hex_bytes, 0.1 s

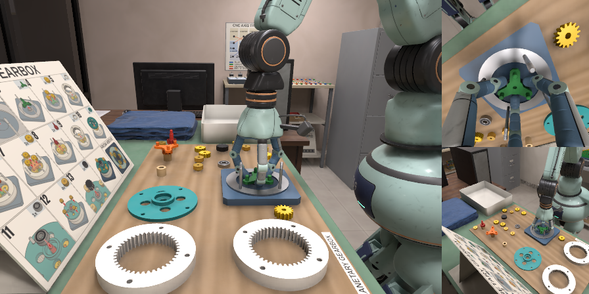R 79 249 564, 0 100 0, -85 0 -52, 33, tips 0 -25 146, 21 12 146, -22 12 145. Base. Camera 288, 0 31 95, 100 -1 0

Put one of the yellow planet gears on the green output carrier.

8008007C0800800800C2080080080080D80E7FF800800800800800800
